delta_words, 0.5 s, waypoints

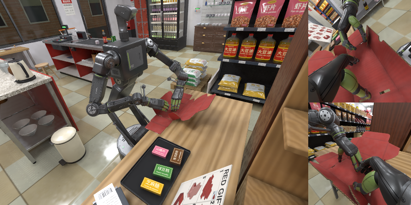R 25 625 872, 36 80 49, 92 -22 -31, 38, tips 15 22 124, 21 74 125, 4 75 125, -12 75 122, -28 77 109. L 122 658 925, 4 100 2, 50 -4 87, 96, tips 16 12 123, 21 -106 124, 4 -107 125, -13 -107 122, -28 -104 102. Base. Camera 1477, -4 56 83, 100 7 0

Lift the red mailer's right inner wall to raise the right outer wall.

R left 8 up 58 near 68 tipnear 6 ccw 6 tipright 3 open 3t499497500i500500500m500500500l500500500 L left 2 down 10 away 3 tipaway 2t499500500i500500500m501497501 B500500500
